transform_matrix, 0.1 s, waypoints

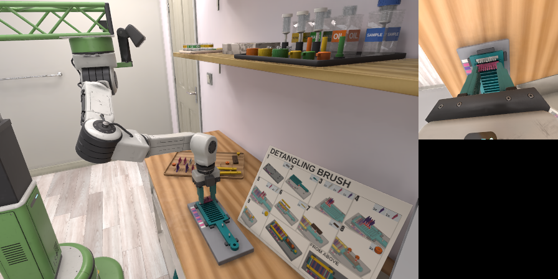R 643 -272 60, 0 0 -100, 100 6 0, 38. Base. Camera 412 -997 620, 30 87 -38, 94 -34 -4
matrix: -0.059 0.998 -0.004 0.643 0.998 0.059 0.001 -0.272 0.001 -0.004 -1.000 0.060; gripper: 0.038
base: 0.000 0.000 0.000

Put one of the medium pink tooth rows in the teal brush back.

matrix: -0.066 0.998 -0.003 0.643 0.998 0.066 -0.003 -0.271 -0.003 -0.003 -1.000 0.048; gripper: 0.033
base: 0.000 0.001 0.000
